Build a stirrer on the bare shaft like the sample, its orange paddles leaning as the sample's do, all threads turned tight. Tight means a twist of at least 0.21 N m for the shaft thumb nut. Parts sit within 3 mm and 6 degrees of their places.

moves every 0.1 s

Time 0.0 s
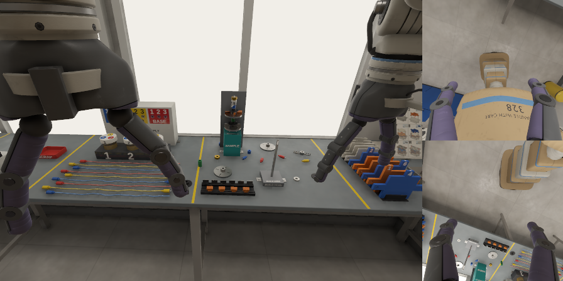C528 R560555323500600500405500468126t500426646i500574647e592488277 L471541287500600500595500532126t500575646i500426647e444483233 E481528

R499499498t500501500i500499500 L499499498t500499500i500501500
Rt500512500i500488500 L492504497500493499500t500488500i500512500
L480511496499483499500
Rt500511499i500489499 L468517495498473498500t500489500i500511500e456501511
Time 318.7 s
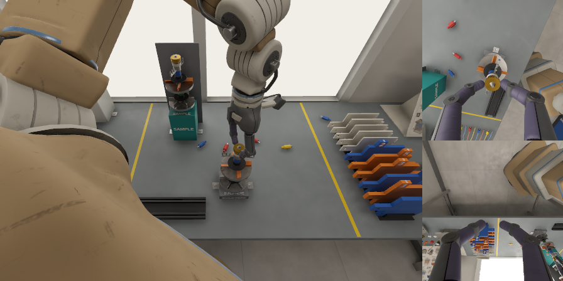C550 R610577229501597526400500505024t500479646i500520647e611515159 L515603326500600500532500405027t500522646i500478646e470506343 E548550

Lt500495500i500504500
L499499500500499500500t500501500i500504500
L499499500500498500500t500495498i500507498
L499499500500497500500t500482493i500524490
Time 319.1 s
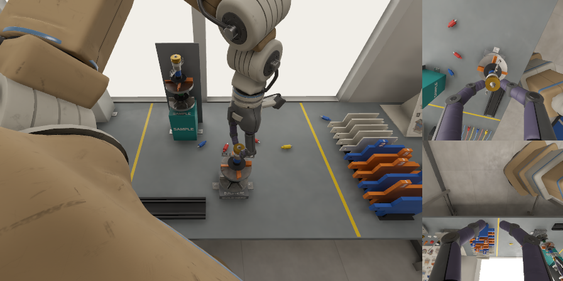C550 R610577229501597526400500505024t500479646i500520647e611515159 L515603326500600500534500406024t500521646i500481646e470506343 E548550

L499499500500495500500t500471486i500538479
L499498500500492500500t500469483i500542474
L499498500501487500500t500469483i500542474
L499498500501482500500
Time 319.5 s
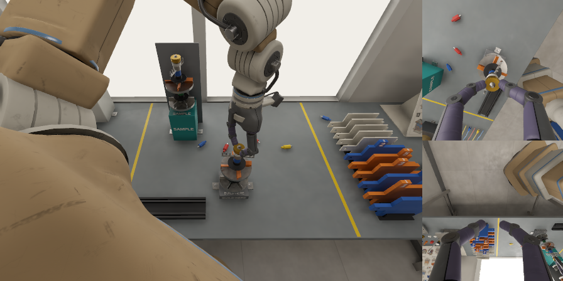C550 R610577229501597526400500505024t500479646i500520647e611515159 L515603326500600500547500412020t500518645i500482646e470506343 E548550

L498498500500476499500
L498498500500472499500
L498498500500469500500
L499498500500466500500e502500500
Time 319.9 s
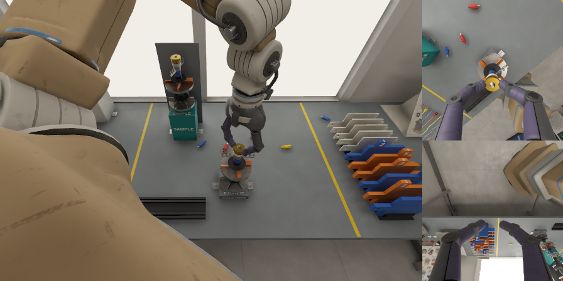C550 R610577229501597526400500505024t500479646i500520647e611515159 L515603326500600500578500437020t500518645i500482646e469507344 E548550

L499498500500461500500
L498498500500457500500
L498498500500455500500
L498498500500455500500
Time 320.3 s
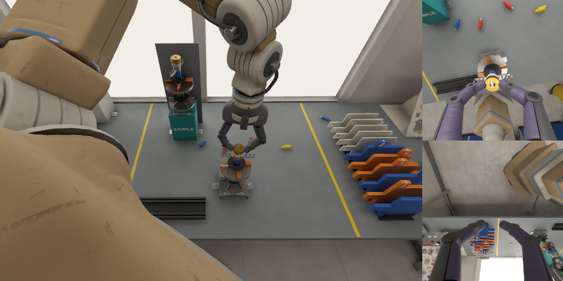C550 R610577229501597526400500505024t500479646i500520647e611515159 L515603326500600500600500492020t500518645i500482646e469508345 E548550

L498498500500454500500e500501500
L498499500500457500500
L498498500500474500500
L498498500500489500500
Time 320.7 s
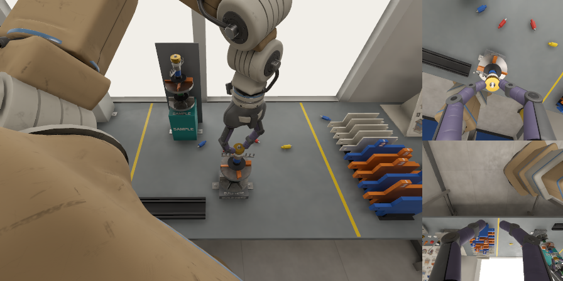C550 R609576229501597526400500505024t500479646i500520647e611515159 L515602326500600500592500539020t500518645i500482646e469509345 E548550

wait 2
Lt500476489i500534482
Lt500492497i500513496
Lt500501500i500499500
Lt500503500i500497500
Lt500504500i500495500
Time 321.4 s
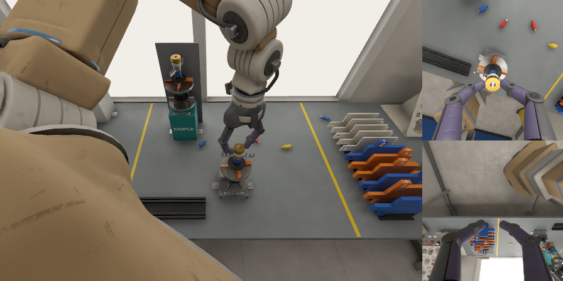C550 R610576229501597526400500505024t500479646i500520647e611515159 L515602326500600500592500540026t500522646i500479646e469509345 E548550

Lt500517500i500483500
Lt500518500
Lt500513500
Lt500504500
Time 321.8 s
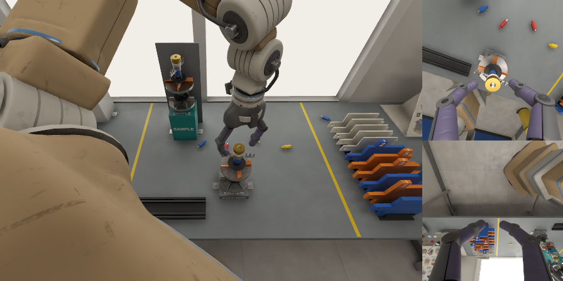C550 R610576229501597526400500505024t500479646i500520647e611515159 L515602326500600500592500540058t500538646i500464646e469509345 E548550

Li500498500
L499499499500501500500
L499499499500506500500
L499499500500513500500
L498499500500527500500
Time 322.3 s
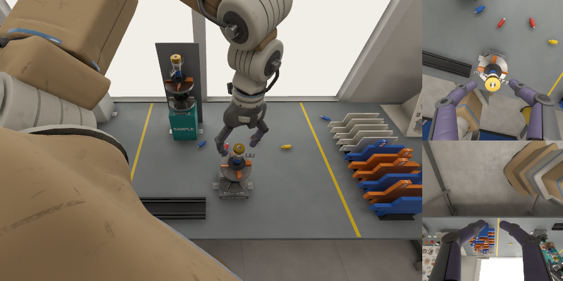C550 R610576229501597526400500505024t500479646i500520647e611515159 L515602326500600500594500534058t500538646i500463646e469509345 E548550

L498499500500540500500
L499500499500546500500e502496498
L499502499500544500500
L499506499500532499500
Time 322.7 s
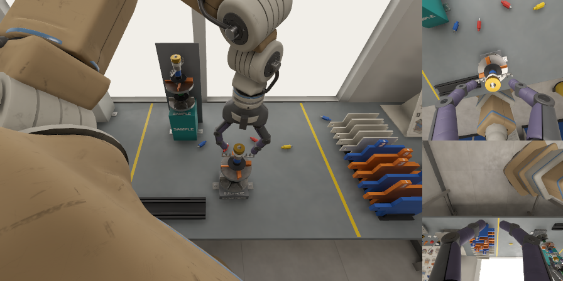C550 R610577229501597526400500505024t500479646i500520647e611515159 L515603326500600500596500472058t500538646i500463646e470508344 E548550

L498510500500517500500
L498512500500507500500
L499511500
L499507500500495499500
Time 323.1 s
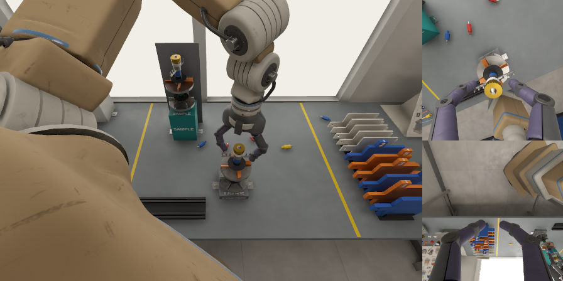C550 R610577229501597526400500505024t500479646i500520647e611515159 L515608326500600500590500457058t500538646i500463646e471511345 E548550

L499502499500489499500
L499500499500479500500
L499499499500468500500
L499499500500458500500e501501500
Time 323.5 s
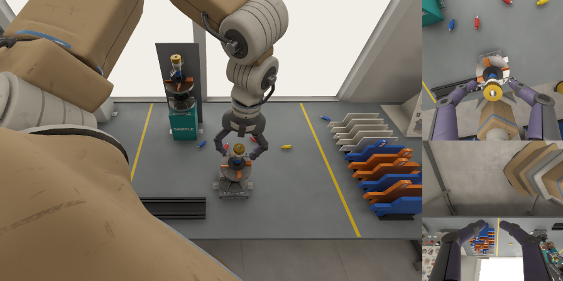C550 R610577229501597526400500505024t500479646i500520647e611515159 L515609326500600500599500485058t500538646i500463646e471512346 E548550

L499499500500453500500
L499499500500451500500
L498499500500449500500
L498499500500452500500
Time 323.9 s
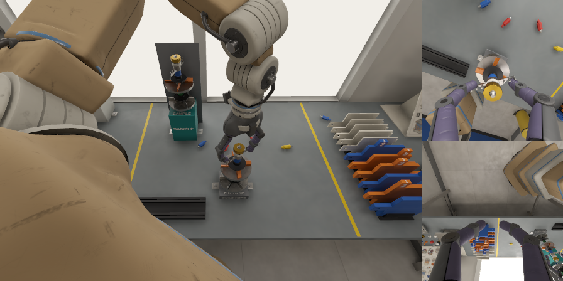C550 R610577229501597526400500505024t500479646i500520647e611515159 L515609326500600500590500544058t500538646i500463647e471513347 E548550

L498499500500458500500t500499500e501501500
L499499500500464500500
L499499499500471500500
L498499500500483500500
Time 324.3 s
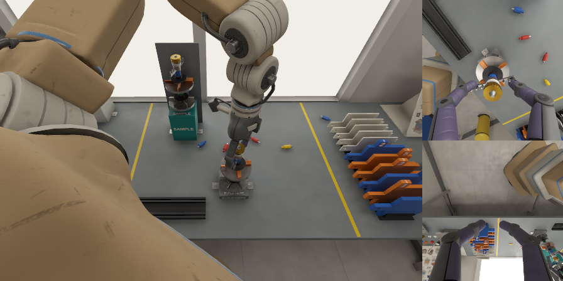C550 R610577229501597526400500505024t500479646i500520647e611515159 L515609326500600500548500588058t500537646i500463647e471514347 E548550

L498499500500496500500
L498499499500511500500
L499499499500520500500
L499499500500516500500
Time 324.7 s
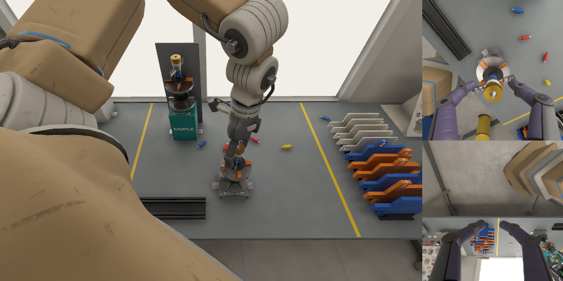C550 R610577229501597526400500505024t500479646i500520647e611515159 L515609326500600500556500583058t500537646i500463647e471514347 E548550

L499499500500507500500
hold
hold
L499491499t500494500i500506500
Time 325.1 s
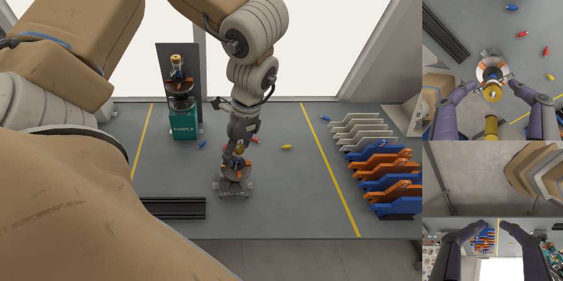C550 R610577229501597526400500505024t500479646i500520647e611515159 L515609326500600500561500579058t500537646i500463647e471514347 E548550

L499485499t500497500i500504500
L499483499500497500500t500487497i500520496
L498487500500491500500t500495500i500505500
L499491500500475500500t500496500i500504500
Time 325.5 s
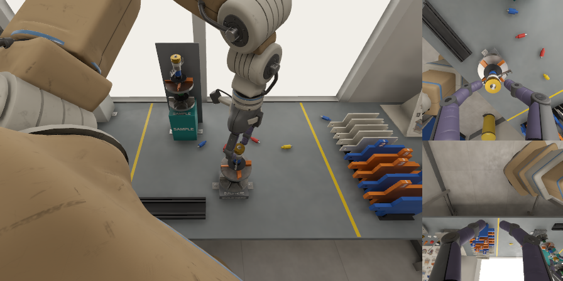C550 R610577229501597526400500505024t500479646i500520647e611515159 L515603326500600500556500583035t500527645i500476645e469511346 E548550

L499496500500462500500i500500501e500499500
L499498500500466500500t500488497i500519495e501499500
L499499499500479500500t500498501i500501501
L499499499500490500500t500491498i500512497
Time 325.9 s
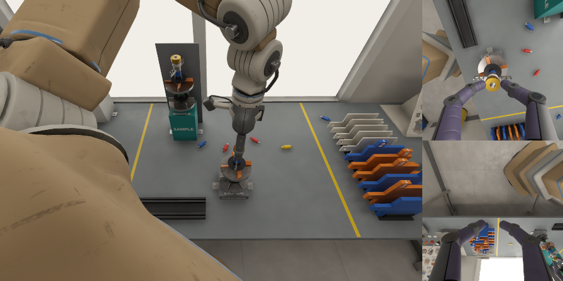C550 R610577229501597526400500505024t500479646i500520647e611515159 L515603326500600500516500599024t500522644i500481645e469511346 E548550

Lt500504502i500493502
hold
L498499500500500500500t500505502i500492502
Lt500502500i500497500
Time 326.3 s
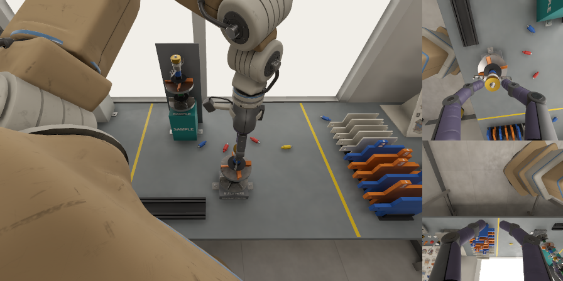C550 R610577229501597526400500505024t500479646i500520647e611515159 L515603326500600500513500599034t500525646i500475647e469511346 E548550

hold
Lt500494500i500506500
Lt500495500i500505500
Lt500495500
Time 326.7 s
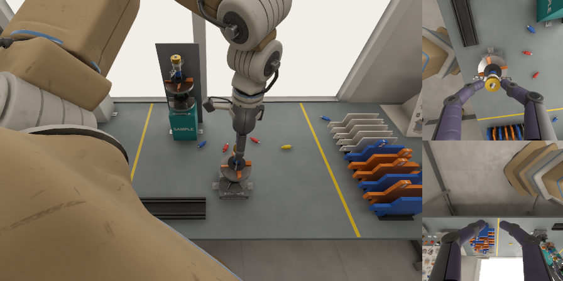C550 R610577229501597526400500505024t500479646i500520647e611515159 L514603326500600500513500599027t500522646i500478647e469511346 E548550

L499499500500501500500t500494500i500505500
Lt500499500i500505500
Lt500499500i500501500
L498499499500501499500t500488495i500518493
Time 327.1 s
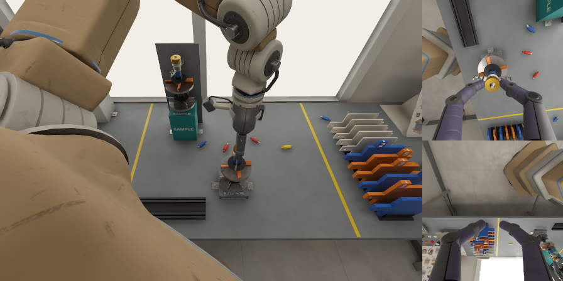C550 R610577229501597526400500505024t500479646i500520647e611515159 L515603326500600500514500599025t500521647i500480647e469511346 E548550

L498499500500502499500t500475489i500533483
L499499500500503500500t500468482i500543473
L499499500500509500500t500469483
L499498499500517500500t500469483i500543473
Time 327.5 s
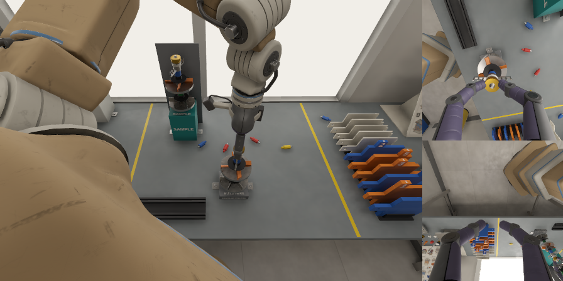C550 R610577229501597526400500505024t500479646i500520647e611515159 L514603327500600500524500597020t500518645i500481646e469511346 E548550

L498498499500527500500t500470484
L498498499500536500500
L498498499500540500500e502496497
L498498499500540500500
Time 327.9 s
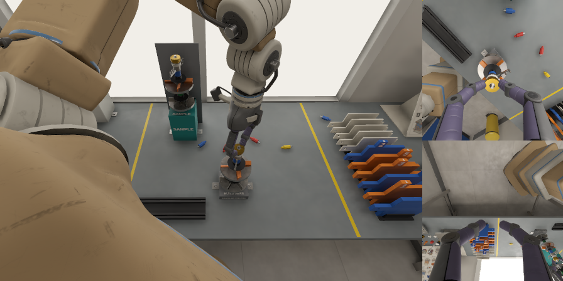C550 R609577229501597526400500505024t500479646i500520647e611515159 L514603327500600500568500574020t500518645i500481646e469510346 E548550

L498498499500541500500
L498498499500540500500
L498498499500537500500
L497498499500533499500
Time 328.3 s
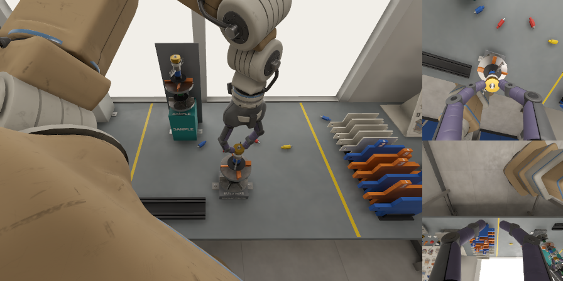C550 R609577229501597526400500505024t500479646i500520647e611515159 L515603327500600500596500528020t500518645i500481646e469510345 E548550

L497498499500531499500e501496497
L497498498500529500500
L498498498500520500500
hold
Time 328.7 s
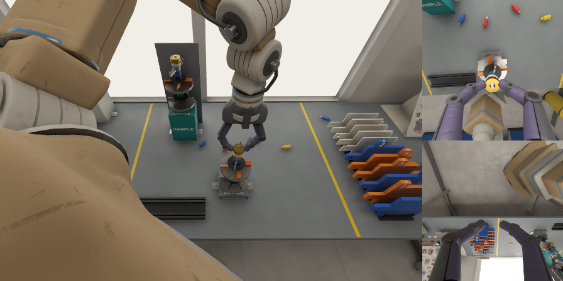C550 R609577229501597526400500505024t500479646i500520647e611515159 L515603326500600500600500497020t500518646i500482646e469508345 E548550

hold
hold
L497498499500509500500
L497498499500517500500
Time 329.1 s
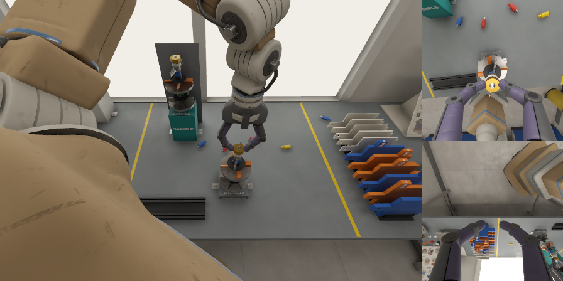C550 R609577229501597526400500505024t500479646i500520647e611515159 L515603327500600500599500489020t500518646i500482646e469508345 E548550

L497498499500526500500
L497498499500530500500
L497498499500521500500
L497498499500509500500
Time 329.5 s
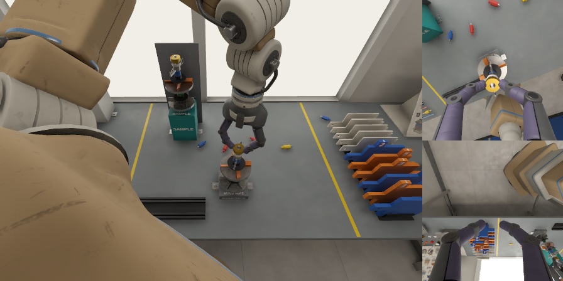C550 R609577229501597526400500505024t500479646i500520647e611515159 L515603327500600500592500460020t500518646i500481646e469508345 E548550

hold
hold
Lt500476488i500534482
Lt500491497i500513496
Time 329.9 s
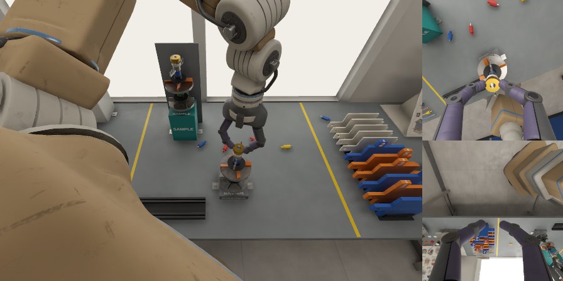C550 R609577229501597526400500505024t500479646i500520647e611515159 L515603326500600500592500460021t500519646i500481646e469508345 E548550

Lt500501500i500499500
Lt500503500i500497500
L498499499t500504500i500495500
Lt500510500i500489500
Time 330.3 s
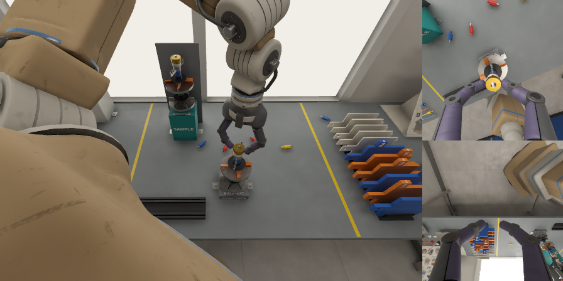C550 R609577229501597526400500505024t500479646i500520647e611515159 L514603326500600500591500459029t500524646i500478646e469508345 E548550

Lt500510499i500491500
Lt500507500
Lt500501500
hold
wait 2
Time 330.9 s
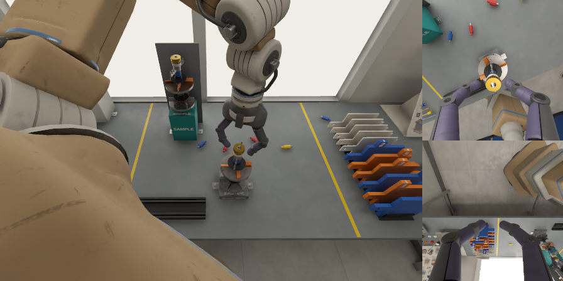C550 R610577229501597526400500505024t500479646i500520647e611515159 L514603326500600500591500459044t500531646i500470646e469508345 E548550

L499497500
L498487500
L499477501
L505474511
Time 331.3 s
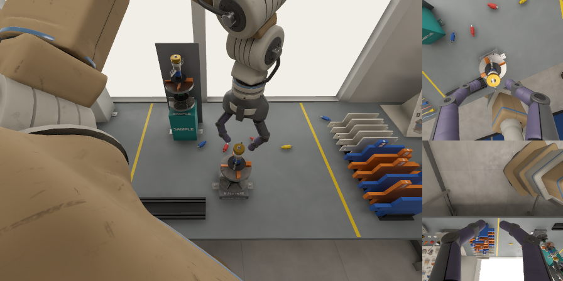C550 R610577229501597526400500505024t500479646i500520647e611515159 L514598327501600500591499459044t500531646i500470646e467506344 E548550

L513476523e503488492
L519482533
L523487539
L521492538
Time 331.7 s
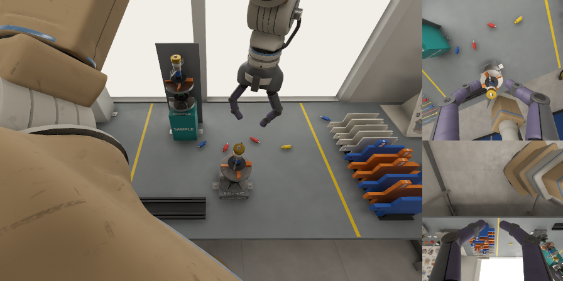C550 R610577229501597526400500505024t500479646i500520647e611515159 L523590342500600499591500459044t500531646i500470646e470503341 E548550

L517493532
L509495518
hold
hold
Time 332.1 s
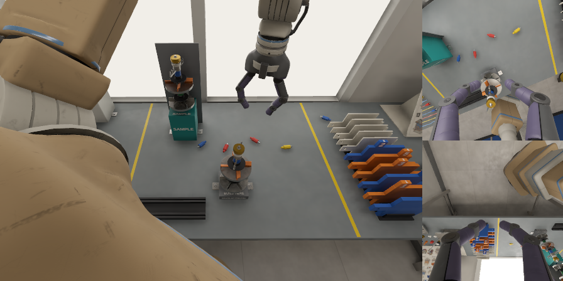C550 R609577229501597526400500505024t500479646i500520647e611515159 L527589348500600499591500459044t500531646i500470646e474503340 E548550

hold
hold
hold
hold
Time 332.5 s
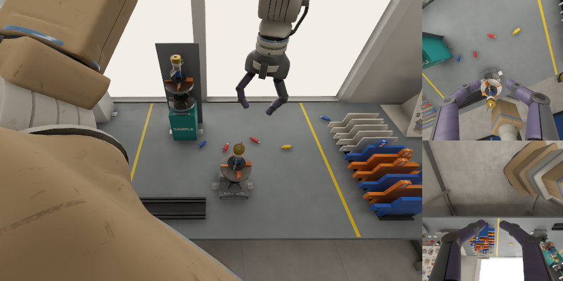C550 R609577229501597526400500505024t500479646i500520647e611515159 L527589348500600500591500459044t500531646i500470646e474503340 E548550

hold
hold
hold
hold
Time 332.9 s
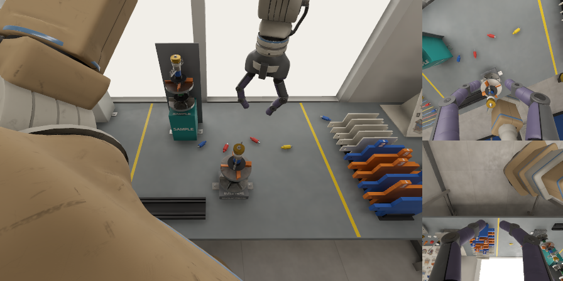C550 R609577229501597526400500505024t500479646i500520647e611515159 L527589348500600500591500459044t500531646i500470646e474503340 E548550

done
